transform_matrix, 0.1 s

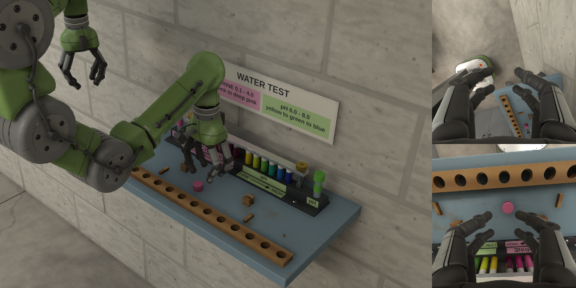R 515 -177 51, 0 0 -100, 4 100 0, 38, tips 19 -27 147, 18 27 147, -18 27 147, -18 -27 147. L 494 244 155, 0 0 -100, 94 -34 0, 34, tips 19 25 147, 18 -25 147, -18 -25 147, -18 25 147. Base. Camera -230 -861 770, 63 56 -54, 66 -75 1
right matrix: -0.999 0.044 0.002 0.515 0.044 0.999 -0.002 -0.177 -0.002 -0.002 -1.000 0.051; gripper: 0.038; thumb: 0.019 -0.027 0.147; index: 0.018 0.027 0.147; middle: -0.018 0.027 0.147; ring: -0.018 -0.027 0.147
left matrix: 0.339 0.941 -0.002 0.494 0.941 -0.339 0.000 0.244 -0.001 -0.002 -1.000 0.155; gripper: 0.034; thumb: 0.019 0.025 0.147; index: 0.018 -0.025 0.147; middle: -0.018 -0.025 0.147; ring: -0.018 0.025 0.147
base: 0.000 0.000 0.000

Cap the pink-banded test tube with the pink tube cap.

right matrix: -1.000 0.000 0.003 0.512 0.000 1.000 -0.002 -0.166 -0.003 -0.002 -1.000 0.037; thumb: 0.019 -0.028 0.147; index: 0.018 0.028 0.147
left matrix: 0.339 0.941 -0.002 0.494 0.941 -0.339 0.000 0.243 -0.001 -0.002 -1.000 0.155; middle: -0.018 -0.024 0.147
